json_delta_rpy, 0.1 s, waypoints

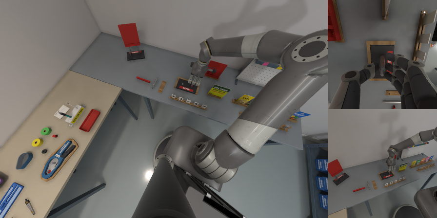R 551 235 115, 0 0 -100, -99 -11 0, 14, tips 0 -20 176, 30 17 178, 0 17 179, -30 17 178. Base. Camera -11 185 816, 31 18 -93, 50 -87 0

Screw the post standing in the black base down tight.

{"arm": {"position": {"x": -0.1, "y": -0.5, "z": -0.4}, "rotation": {"roll": 0.0, "pitch": 0.0, "yaw": -2.8}, "grip": 0.00, "thumb": {"thumb_x": 0.0, "thumb_y": 3.9, "thumb_z": -2.0}, "index": {"index_x": 0.0, "index_y": -1.1, "index_z": -0.1}, "middle": {"middle_x": 0.0, "middle_y": -2.9, "middle_z": -1.5}, "ring": {"ring_x": 0.0, "ring_y": -1.1, "ring_z": -0.1}}}
